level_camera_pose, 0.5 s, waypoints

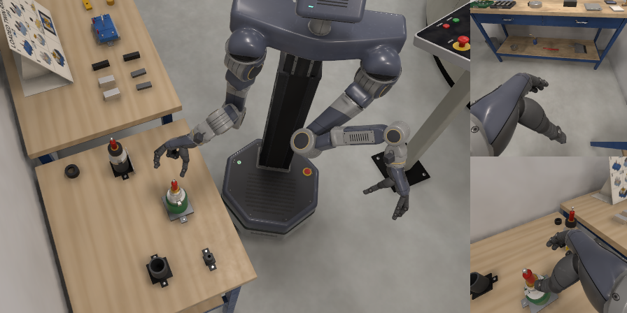R -139 1338 671, -23 76 -61, -93 1 36, 75, tips 15 4 124, 23 93 126, 6 94 125, -10 40 66, -22 39 59. L 542 1313 553, -43 83 -35, -74 -11 66, 96, tips 15 12 123, 21 -106 124, 4 -106 125, -13 -107 122, -28 -104 102. Base. Camera 2366, 5 88 48, 100 -6 0
R465834418477576439407501536075t500500500i500500500m500500500r500500500l500500500 L636828388457583465426489566096t500500500i500500500m500500500r500500500l500500500 B500500500

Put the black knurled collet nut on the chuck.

R436832424496587452400501510057t500511500i500492500m500490500r500500499l501500499 L635828388
